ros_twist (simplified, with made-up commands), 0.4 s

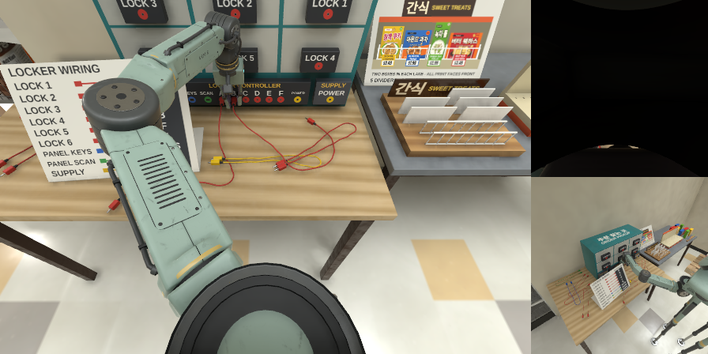R 922 105 67, 24 1 -97, 3 -100 0, 24. Base. Head 0 53. Camera 230 0 566, 60 0 -80, 0 -100 0

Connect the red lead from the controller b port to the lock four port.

twist: {linear: {x: -0.017, y: 0.000, z: 0.041}, angular: {x: 0.00, y: 0.00, z: 0.00}}
gripper: {position: 0.024}
cmd_vel: {linear: {x: 0.000, y: 0.000}, angular: {z: 0.000}}
head: {pan: 0.00, tilt: 0.00}
